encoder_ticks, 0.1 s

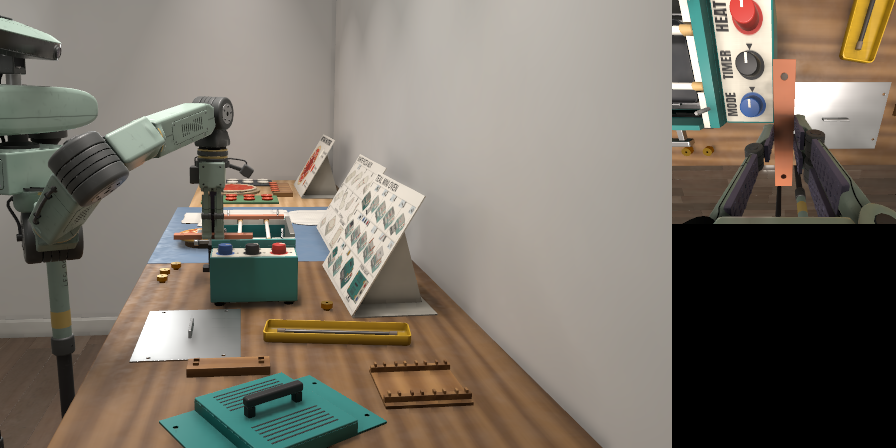R joints 41 115 -59 122 -52 100 64, 506 164 181, 0 -1 -100, 46 -89 1, 23. Torso joints 617. Base. Camera 1199 -1028 473, -32 93 -20, 94 33 2
2515,3359,1372,3433,1456,3186,2773,23,617,0,0,2048

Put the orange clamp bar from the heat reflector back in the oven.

2395,3371,1346,3346,1435,3210,2809,14,617,0,0,2048
